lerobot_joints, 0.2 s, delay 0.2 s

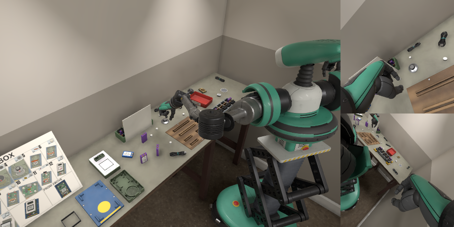R joints 135 122 -71 138 -49 101 166, 211 -330 322, 1 0 -100, 71 71 0, 3, tips 15 34 124, 16 60 125, 6 43 74, -10 40 66, -22 39 60. L joints 77 120 -83 124 63 -48 53, 355 540 108, 1 0 -100, -83 -56 0, 6, tips 15 -32 125, 16 -62 126, 7 -43 74, -10 -40 66, -22 -39 60. Torso joints 224. Base. Camera -658 815 964, 76 -21 -62, -27 -96 0
{"right_j1.pos": 134.7, "right_j2.pos": 122.4, "right_j3.pos": -71.2, "right_j4.pos": 138.3, "right_j5.pos": -49.1, "right_j6.pos": 100.6, "right_j7.pos": 165.9, "right_grip.pos": 3, "right_thumb_x.pos": 15.2, "right_thumb_y.pos": 33.6, "right_thumb_z.pos": 124.4, "right_index_x.pos": 15.8, "right_index_y.pos": 60.4, "right_index_z.pos": 125.3, "right_middle_x.pos": 6.2, "right_middle_y.pos": 43.3, "right_middle_z.pos": 73.8, "right_ring_x.pos": -9.9, "right_ring_y.pos": 40.0, "right_ring_z.pos": 65.9, "right_little_x.pos": -21.7, "right_little_y.pos": 39.2, "right_little_z.pos": 59.9, "left_j1.pos": 77.2, "left_j2.pos": 120.1, "left_j3.pos": -82.7, "left_j4.pos": 124.0, "left_j5.pos": 62.5, "left_j6.pos": -48.0, "left_j7.pos": 53.3, "left_grip.pos": 6, "left_thumb_x.pos": 15.4, "left_thumb_y.pos": -31.8, "left_thumb_z.pos": 124.7, "left_index_x.pos": 15.8, "left_index_y.pos": -62.4, "left_index_z.pos": 125.7, "left_middle_x.pos": 6.5, "left_middle_y.pos": -43.3, "left_middle_z.pos": 74.1, "left_ring_x.pos": -10.1, "left_ring_y.pos": -40.3, "left_ring_z.pos": 65.8, "left_little_x.pos": -21.7, "left_little_y.pos": -38.9, "left_little_z.pos": 59.7, "t1.pos": 223.7, "forward.pos": 0.0, "left.pos": 0.0, "turn_left.pos": 0.0}

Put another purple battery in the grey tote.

{"right_j1.pos": 134.8, "right_j2.pos": 122.2, "right_j3.pos": -71.1, "right_j4.pos": 138.2, "right_j5.pos": -49.0, "right_j6.pos": 100.6, "right_j7.pos": 166.0, "right_grip.pos": 3, "right_thumb_x.pos": 15.0, "right_thumb_y.pos": 34.2, "right_thumb_z.pos": 124.5, "right_index_x.pos": 15.7, "right_index_y.pos": 60.4, "right_index_z.pos": 125.3, "right_middle_x.pos": 6.6, "right_middle_y.pos": 43.0, "right_middle_z.pos": 73.7, "right_ring_x.pos": -10.0, "right_ring_y.pos": 39.9, "right_ring_z.pos": 66.1, "right_little_x.pos": -21.5, "right_little_y.pos": 39.3, "right_little_z.pos": 60.0, "left_j1.pos": 76.8, "left_j2.pos": 122.3, "left_j3.pos": -84.4, "left_j4.pos": 107.2, "left_j5.pos": 79.6, "left_j6.pos": -40.0, "left_j7.pos": 29.5, "left_grip.pos": 6, "left_thumb_x.pos": 15.3, "left_thumb_y.pos": -32.1, "left_thumb_z.pos": 124.2, "left_index_x.pos": 15.8, "left_index_y.pos": -62.3, "left_index_z.pos": 125.7, "left_middle_x.pos": 6.3, "left_middle_y.pos": -43.3, "left_middle_z.pos": 73.8, "left_ring_x.pos": -10.2, "left_ring_y.pos": -40.0, "left_ring_z.pos": 65.5, "left_little_x.pos": -21.4, "left_little_y.pos": -38.8, "left_little_z.pos": 59.7, "t1.pos": 223.0, "forward.pos": 0.1, "left.pos": -0.1, "turn_left.pos": 0.0}
